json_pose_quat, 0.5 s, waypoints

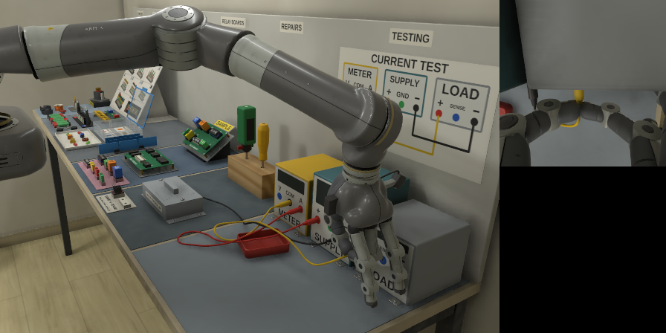R 593 -456 63, 14 14 -98, -14 -98 -16, 0, tips 0 -15 160, 30 95 176, 0 5 162, -30 95 176. Base. Camera 25 -950 509, 53 77 -35, 83 -56 0
{"arm": {"position": [0.593, -0.456, 0.063], "rotation": [0.075, -0.992, 0.074, -0.063], "gripper": 0.000, "thumb": [0.000, -0.015, 0.160], "index": [0.030, 0.095, 0.176], "middle": [0.000, 0.005, 0.162], "ring": [-0.030, 0.095, 0.176]}, "base": [0.000, 0.000, 0.000]}

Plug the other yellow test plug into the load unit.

{"arm": {"position": [0.593, -0.456, 0.065], "rotation": [0.075, -0.992, 0.074, -0.066], "gripper": 0.015, "thumb": [0.000, -0.020, 0.158], "index": [0.030, 0.124, 0.157], "middle": [0.000, 0.018, 0.160], "ring": [-0.030, 0.125, 0.157]}, "base": [0.000, 0.000, -0.001]}
